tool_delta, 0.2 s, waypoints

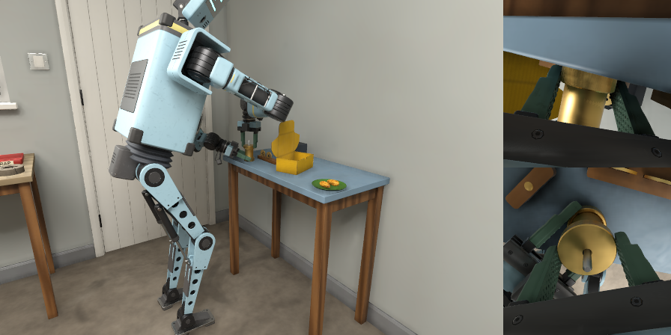R -12 309 1496, 0 100 -1, 87 -1 -50, 58. L -12 374 1496, 92 39 -8, 8 1 100, 53. Base. Camera 1140, 0 28 96, 100 0 0

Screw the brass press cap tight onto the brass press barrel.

R500499500500500522490 L500500500499500499490 B500500500
